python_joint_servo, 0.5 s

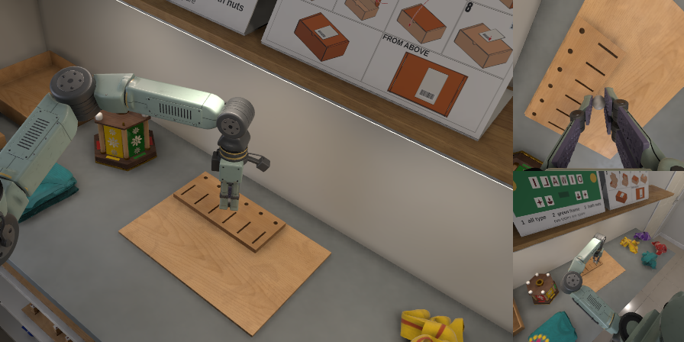R joints -23 109 88 91 71 91 -12, 713 -227 123, 1 0 -100, -84 -55 -1, 18. Torso joints 610. Base. Camera -28 -775 1025, 63 41 -66, 61 -79 9
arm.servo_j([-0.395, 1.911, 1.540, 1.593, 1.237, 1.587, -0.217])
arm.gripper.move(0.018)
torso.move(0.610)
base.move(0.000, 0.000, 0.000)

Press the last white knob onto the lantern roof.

arm.servo_j([-0.694, 1.913, 1.439, 1.701, 1.215, 1.652, -0.055])
arm.gripper.move(0.008)
